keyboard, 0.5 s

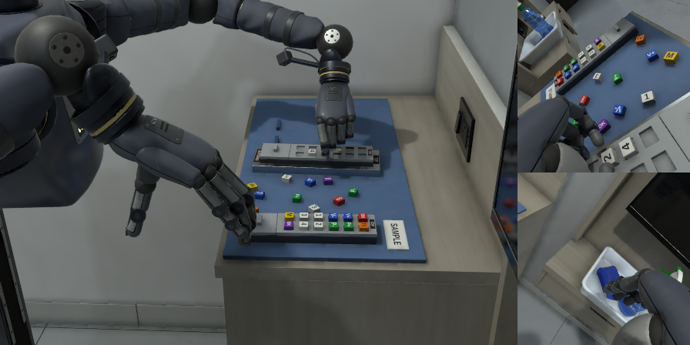R -86 383 611, 0 100 0, 100 0 0, 96, tips 15 -12 123, 21 106 124, 4 106 125, -13 107 122, -28 104 102. L 117 597 1216, 0 100 -4, 9 4 100, 10, tips 18 -29 106, 18 -64 108, 7 -44 67, -10 -40 60, -22 -41 54. Base. Camera 643, -1 47 89, 100 3 0

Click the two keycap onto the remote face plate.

L> d2 s1 x8 thumb 0 -5 0 index 1 6 0 middle 0 -1 5 ring 0 0 4 little 1 1 6
